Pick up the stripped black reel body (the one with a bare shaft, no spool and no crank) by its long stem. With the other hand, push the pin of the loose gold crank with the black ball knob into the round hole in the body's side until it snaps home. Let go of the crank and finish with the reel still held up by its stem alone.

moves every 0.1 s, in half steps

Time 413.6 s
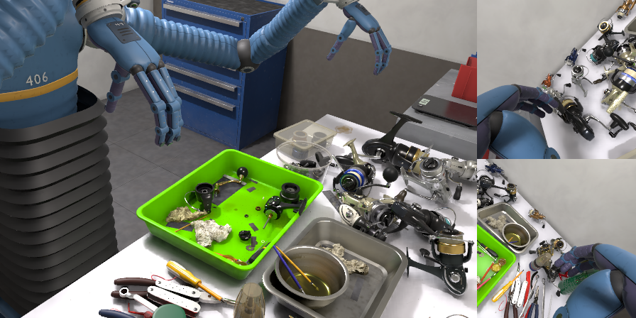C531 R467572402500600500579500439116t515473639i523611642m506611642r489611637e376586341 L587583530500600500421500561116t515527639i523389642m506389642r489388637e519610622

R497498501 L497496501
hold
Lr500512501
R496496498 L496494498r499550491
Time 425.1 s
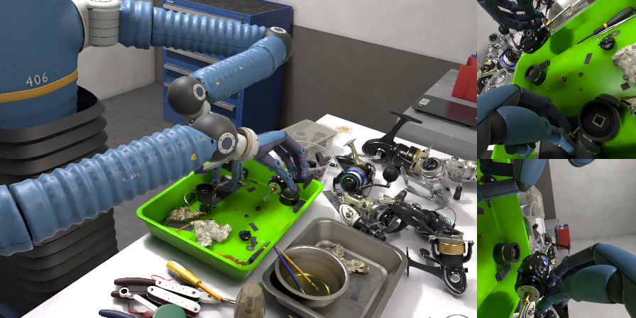C531 R539620437567574495540470587011t515529644i523557643m506553642r489550638e395596351 L500645466492600501401492511007t514470645i524446642m507448642r491467563e537588578

Lr500499497
Lr500499497
hold
Lr500499497
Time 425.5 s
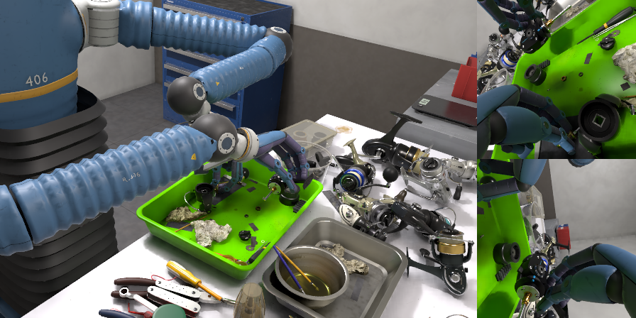C531 R539620437567574495540470587011t515529644i523557643m506553642r489550638e395596351 L500645466492600501401492511007t514470645i524447642m507448642r491466559e537588578

L497492501
L497476501
R496492500496502498500 L501450498501498503500
R490484497492506494500 L508420498500494509500
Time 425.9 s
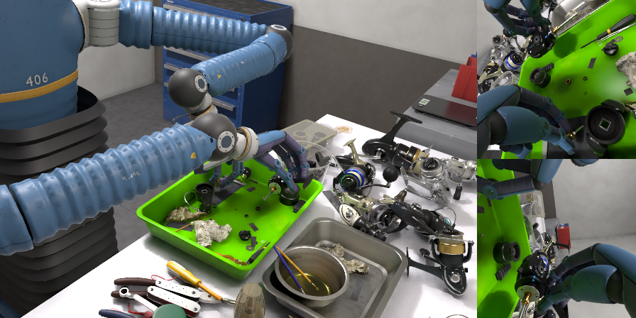C531 R539620437568573492541471587011t515529644i523557643m506553642r489550638e395596351 L500639466490599501401490510007t513469645i525447642m507447643r491465558e537586578

R485476494490510490500 L515404497497488519500e500462513
R479470493485514485500 L519408499497486528500e498466524
R476468494483516484500 L519422499496486532500e497478526
R475472496483514484500 L516440500495486536500
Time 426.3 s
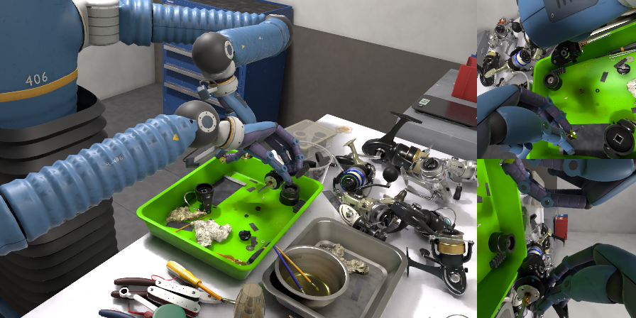C531 R536615435573566480546475585011t515529644i523557643m506553642r489550638e393600351 L503623466473596497404473501007t513469645i525447642m507447643r491465558e537579583

R476472498483512484500 L513452500492486536500
R476472498483510484500 L512462499492488536500
R476472498483510484500 L510470498492488536500
R476474498486512484500 L510476498492488536500
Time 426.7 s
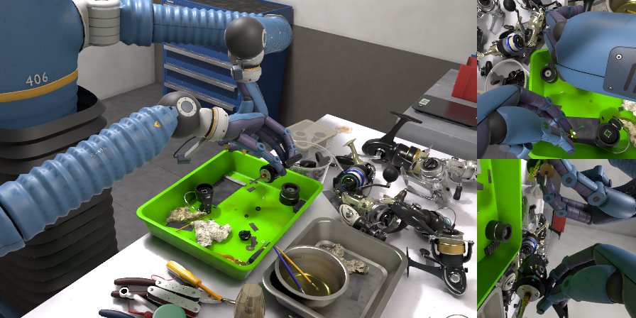C531 R531608434578552465551481584011t515529644i523557643m506553642r489550638e391605351 L505614465446583487417445494007t513469645i525447642m507447643r491465558e536580589

R478476499486512484500 L512482499490488536500
R479474500485510485500 L513486498490488536500
R479474500485510485500 L514490496490488536500
R479474500483510484500e502516505 L516492495490488536500
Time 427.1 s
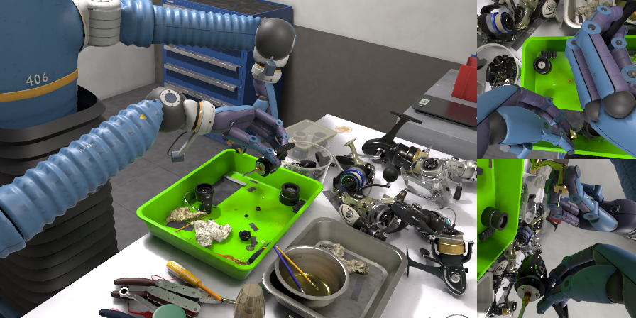C531 R528603433580539454555483582011t515529644i523557643m506553642r489550638e390610352 L507611464428565476435425492007t513469645i525447642m507447643r491465558e534584595

R478474502483512484500e503516506 L514494494490488536500e491522520
R480474503484512483500e504518509 L515496492490488536500e492522519
R479474505484510483500e505522512 L516496491488488535500
R478476502485512485500e506522510 L516502491490486536500
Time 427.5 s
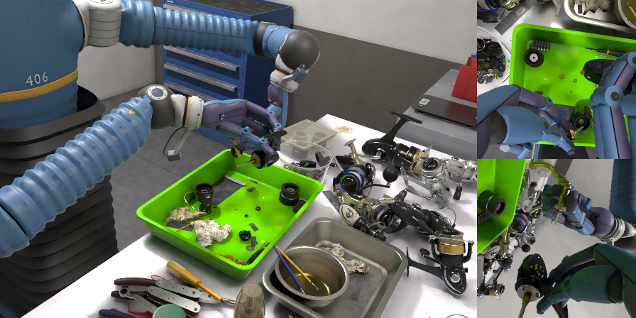C531 R524598433580524444560486579011t515529644i523557643m506553642r489550638e390614354 L510609462417542465457410494007t513469645i525447642m507447643r491465558e532588599

R478474504485512485500e508518511 L517500489490486536500
R479474505483512484500e508516511 L516498486490486536500
R478476507483512484500e510518512 L516498486490488536500
R478476507483512484500e510518512 L515496485490488536500
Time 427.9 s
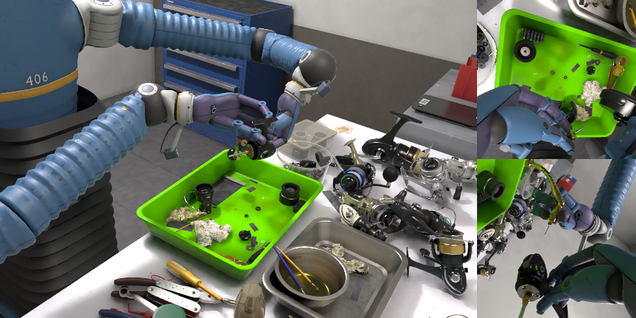C531 R520592434576508436565488575011t515529644i523557643m506553642r489550638e392617356 L514608458412517455483402497007t513469645i525447642m507447643r491465558e531594602

R479478505483512484500e508516511 L513494484490488536500
R479476505484512483500e508514511 L511488483489490537500
R479480505484510483500 L506482480490492536500t505474496m498513493r499499500
R482482504485510485500i498484494 L496470478492492532500
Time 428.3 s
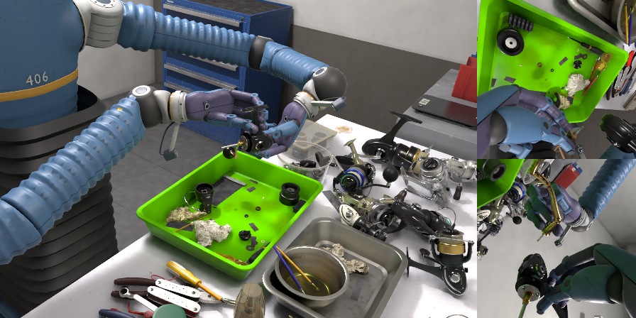C531 R516587435571492430569489571011t515529644i523557643m506553642r489550638e393619358 L516605454415491448509400504007t513469644i525447642m507447642r491465557e530601601

R486486501490508490500 L486462479494494524500
R490490502 L480460482
L480472487498500504500
L488484493499500502500
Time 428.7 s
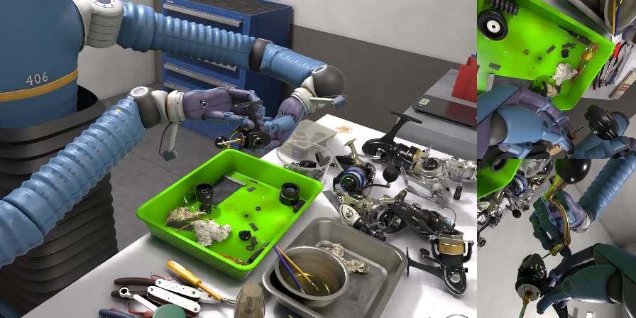C531 R514586435569487428571489570011t515529644i523557643m506553642r489550638e394620359 L513598451417482447517402506007t513469644i525447642m507447642r490464557e530602599

hold
L497496501
hold
L496494498
L496492495502504501500
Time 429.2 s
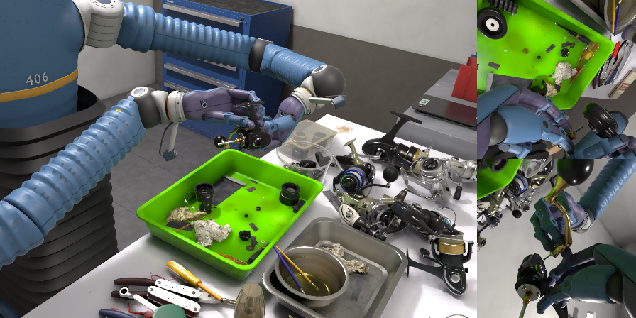C531 R514586435569487428571489570011t515529644i523557643m506553642r489550638e394620359 L513597451417482447517402506007t513469644i525447642m507447642r490464557e530602599

L495488493504508502500
L494486490504508502500
L497488489504508500500
L498492490
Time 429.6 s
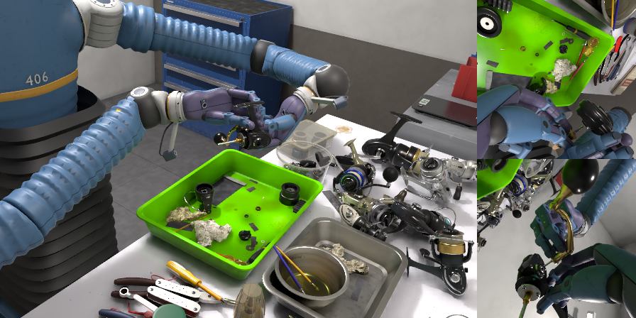C531 R514586435569487428571489570011t515529644i523557643m506553642r489550638e394620359 L513596449415482451519402503007t513469644i525447642m507447642r490464557e532602594

L500494491502502501500
R497496501 L500496496t503474497
L499496497502500501500
hold
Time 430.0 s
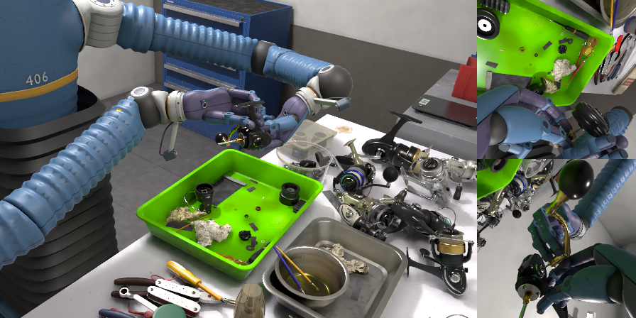C531 R514586435569487428571489570011t515529644i523557643m506553642r489550638e394620359 L513596448414482452519402501007t513469644i525447642m507447642r490464557e532602592

hold
L497496496502502501500
L501496494
L504496488504502502500
